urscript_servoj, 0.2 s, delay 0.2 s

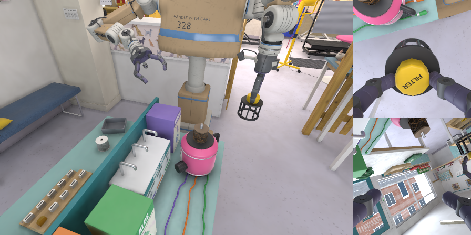R joints 39 56 -56 133 -22 -25 7, 407 -102 372, 58 73 -36, -59 68 44, 74, tips 0 -46 146, 0 45 147. L joints 117 29 -119 91 -74 23 135, 430 275 352, 0 0 -100, -97 24 0, 35, tips 0 27 146, 0 -25 146. Torso joints 671. Camera 1029 160 657, -77 -21 -60, -27 96 2
servoj([0.6725, 0.9852, -0.9688, 2.3133, -0.3881, -0.4350, 0.1292]) # right
rq_move(105) # right
set_thumb([0.000, -0.046, 0.146]) # right
set_index([0.000, 0.045, 0.147]) # right
servoj([2.0372, 0.5132, -2.0757, 1.5919, -1.2971, 0.3948, 2.3590]) # left
rq_move(183) # left
set_thumb([0.000, 0.027, 0.146]) # left
set_index([0.000, -0.025, 0.146]) # left
set_torso([0.671])

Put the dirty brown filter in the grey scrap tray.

servoj([0.7188, 0.7311, -1.0246, 2.1644, -0.4966, -0.5757, 0.9324]) # right
rq_move(106) # right
servoj([2.0385, 0.5129, -2.0752, 1.5918, -1.2984, 0.3963, 2.3592]) # left
rq_move(213) # left
set_thumb([0.000, 0.011, 0.141]) # left
set_index([0.000, -0.001, 0.138]) # left
